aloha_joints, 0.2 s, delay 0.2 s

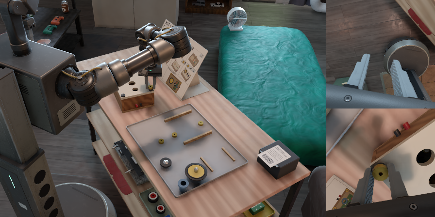R joints 109 36 -116 109 -72 10 135, 502 -271 919, 0 0 -100, -44 90 0, 24. L joints 144 56 -131 126 -80 26 -30, 401 400 1052, 0 0 -100, -3 -100 0, 36. Torso joints 694. Base. Camera -653 -958 1892, 68 36 -64, 48 -88 1
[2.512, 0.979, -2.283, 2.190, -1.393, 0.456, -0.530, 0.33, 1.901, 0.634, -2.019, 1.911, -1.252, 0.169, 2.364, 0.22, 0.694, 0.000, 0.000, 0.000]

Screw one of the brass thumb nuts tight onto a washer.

[2.512, 0.979, -2.282, 2.190, -1.392, 0.455, -0.530, 0.33, 1.882, 0.640, -1.992, 1.908, -1.271, 0.160, 2.908, 0.36, 0.694, 0.000, 0.000, 0.000]
